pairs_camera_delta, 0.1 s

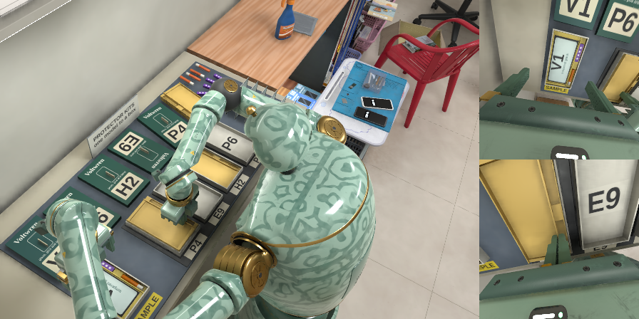R -161 167 1155, -7 60 80, 48 -68 55, 1. L -334 244 939, -10 62 78, 50 -64 58, 110. Base. Camera 1898, 11 -61 -78

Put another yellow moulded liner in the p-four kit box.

R: position x=-1 y=+3 z=+4 rotation rx=-1.2 ry=-1.8 rz=+1.3 grip=-1 | L: position x=+0 y=+0 z=+0 | base forward=+0 left=+0 turn_left=+0.0
